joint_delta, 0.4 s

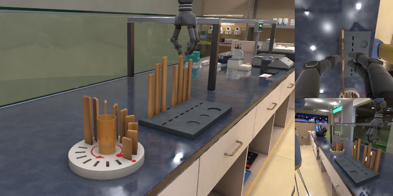R joints 142 43 -138 111 -70 33 -23, 691 -350 285, -4 2 -100, -98 18 5, 22, tips 0 -23 176, 15 22 178, -15 21 178. Torso joints 615. Base. Camera 222 863 423, 46 -84 -28, -87 -48 2

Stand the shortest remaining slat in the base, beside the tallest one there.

R461533510506486452444500t500500500i500500500m500500500 T499 B500500500
